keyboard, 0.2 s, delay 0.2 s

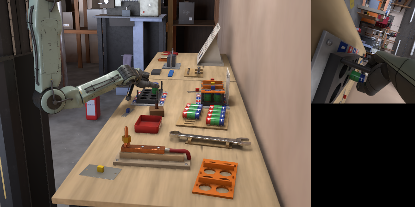R -11 445 1689, 80 37 47, -50 -2 87, 19, tips 19 30 148, 20 82 150, 8 54 76, -13 52 68. Base. Camera 513, 0 31 95, 100 0 0

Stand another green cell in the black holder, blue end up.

> a1 r5 s1 z5 thumb 1 1 0 middle 0 0 1 ring 0 0 3
